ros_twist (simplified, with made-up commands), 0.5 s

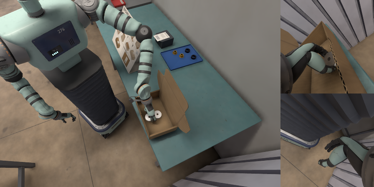R 101 -265 611, 4 -29 -96, 36 90 -26, 39, tips 13 13 105, 18 65 106, 4 65 106. L 572 114 799, 0 0 -100, -96 27 0, 42, tips 12 -15 104, 17 -72 107, 3 -67 106. Base. Camera 744 -124 1589, -35 35 -87, 74 68 -3

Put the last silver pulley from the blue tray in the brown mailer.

right_twist: {linear: {x: 0.000, y: 0.000, z: 0.000}, angular: {x: 0.00, y: 0.00, z: 0.00}}
right_gripper: {position: 0.040}
right_thumb: {thumb_x: 0.000, thumb_y: 0.000, thumb_z: 0.000}
right_index: {index_x: 0.000, index_y: 0.000, index_z: 0.000}
right_middle: {middle_x: 0.000, middle_y: 0.000, middle_z: 0.000}
left_twist: {linear: {x: -0.002, y: 0.000, z: 0.014}, angular: {x: 0.00, y: 0.00, z: 0.00}}
left_gripper: {position: 0.029}
left_thumb: {thumb_x: 0.002, thumb_y: 0.032, thumb_z: 0.006}
left_index: {index_x: 0.000, index_y: -0.008, index_z: -0.001}
left_middle: {middle_x: -0.002, middle_y: -0.032, middle_z: 0.008}
cmd_vel: {linear: {x: 0.000, y: 0.000}, angular: {z: 0.000}}
